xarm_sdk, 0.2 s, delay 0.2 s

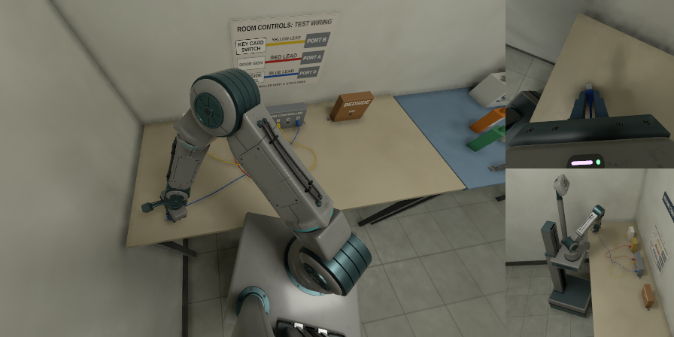R 133 518 840, -21 39 -89, 68 71 15, 14. Base. Head 11 60. Camera -11 162 1566, 49 10 -87, 19 -98 0
arm.set_servo_cartesian([132.6, 518.1, 840.4, 170.2, -24.8, 140.3])
arm.set_gripper_position(109)
base.move(0.0, 0.0, 0.0)
head.move(11.0, 60.0)

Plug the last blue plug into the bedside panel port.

arm.set_servo_cartesian([135.9, 521.8, 832.5, 180.1, -24.9, 136.2])
arm.set_gripper_position(90)
